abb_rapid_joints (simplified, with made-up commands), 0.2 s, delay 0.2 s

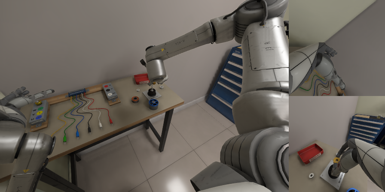R joints 106 73 -114 113 -124 75 -22, 630 -358 100, 50 11 -86, 22 -98 0, 10, tips 17 32 122, 19 68 123, 7 48 67, -11 46 60. L joints 25 22 -26 138 -17 -84 132, 616 172 238, 81 -58 -8, -57 -81 15, 104, tips 9 10 133, 25 -112 135, 7 -113 135, -11 -113 131. Torso joints 624. Base. Head -27 41. Camera 130 -38 510, 67 -34 -66, -45 -89 0
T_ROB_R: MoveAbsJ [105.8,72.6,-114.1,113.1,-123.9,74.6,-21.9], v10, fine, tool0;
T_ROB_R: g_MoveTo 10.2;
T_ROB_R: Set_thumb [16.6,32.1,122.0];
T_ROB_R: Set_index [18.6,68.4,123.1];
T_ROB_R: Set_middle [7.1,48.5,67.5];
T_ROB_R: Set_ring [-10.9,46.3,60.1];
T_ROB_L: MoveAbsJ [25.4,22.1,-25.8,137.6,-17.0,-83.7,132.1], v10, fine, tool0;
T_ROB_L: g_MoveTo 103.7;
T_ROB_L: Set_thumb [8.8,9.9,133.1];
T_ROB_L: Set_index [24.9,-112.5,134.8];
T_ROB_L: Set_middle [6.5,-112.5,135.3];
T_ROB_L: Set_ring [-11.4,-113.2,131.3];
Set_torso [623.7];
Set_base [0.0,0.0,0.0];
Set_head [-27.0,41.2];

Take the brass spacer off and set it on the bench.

T_ROB_R: MoveAbsJ [101.2,77.2,-116.1,115.2,-128.1,75.2,-16.8], v300, fine, tool0;
T_ROB_R: g_MoveTo 0.0;
T_ROB_R: Set_thumb [16.7,42.1,119.0];
T_ROB_R: Set_index [19.6,59.4,119.1];
T_ROB_R: Set_middle [7.1,48.5,67.4];
T_ROB_R: Set_ring [-10.9,46.0,59.9];
Set_base [-0.1,-0.1,0.0];
